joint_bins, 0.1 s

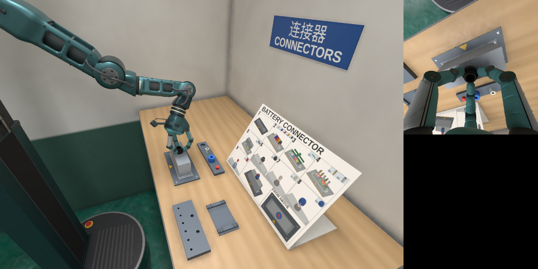R joints -4 40 36 -25 -107 -40, 519 -16 900, 0 0 -100, 73 69 0, 30, tips 0 -23 152, 21 12 153, -20 12 152. Torso joints 834. Base. Camera 465 -704 1432, 18 81 -56, 97 -23 -2

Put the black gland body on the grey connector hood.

125 116 149 114 142 89 52 128 128 128 128 128 128 128 128 128 128 128 128 128
